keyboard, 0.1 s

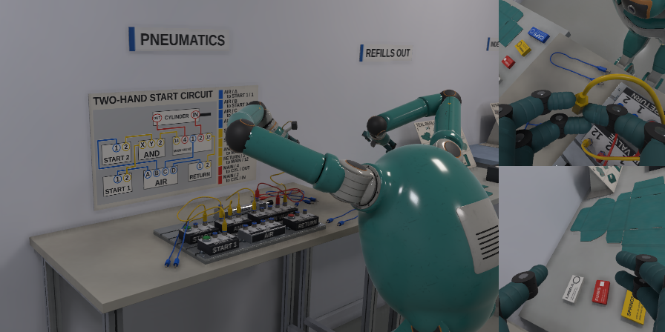R 532 414 2128, 27 45 85, 82 35 -45, 71, tips 0 -45 144, 12 43 145, -12 43 145. L 183 415 1809, 67 73 12, -17 32 -93, 0, tips 0 10 130, 12 -14 132, -12 2 127. Base. Camera 1489, 0 24 97, 100 -2 0

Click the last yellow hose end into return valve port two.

L> d11 f16 s11 k5 q2 l2
